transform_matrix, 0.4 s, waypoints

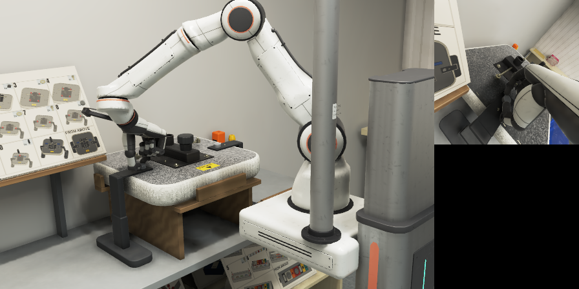R 589 204 257, 8 -5 -100, 34 -94 7, 7, tips 21 45 154, 30 84 157, 9 63 89, -14 61 80, -31 59 72. Base. Camera -693 1026 748, 72 -64 -27, -67 -74 -3
matrix: 0.936 0.343 0.076 0.589 0.347 -0.937 -0.048 0.204 0.055 0.071 -0.996 0.257; gripper: 0.007; thumb: 0.021 0.045 0.154; index: 0.030 0.084 0.157; middle: 0.009 0.063 0.089; ring: -0.014 0.061 0.080; little: -0.031 0.059 0.072
base: 0.000 0.000 0.000

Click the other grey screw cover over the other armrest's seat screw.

matrix: 0.937 0.342 0.075 0.588 0.346 -0.937 -0.048 0.203 0.054 0.071 -0.996 0.255; gripper: 0.014; thumb: 0.021 0.039 0.155; index: 0.031 0.091 0.157; middle: 0.009 0.063 0.092; ring: -0.014 0.060 0.080; little: -0.031 0.058 0.074
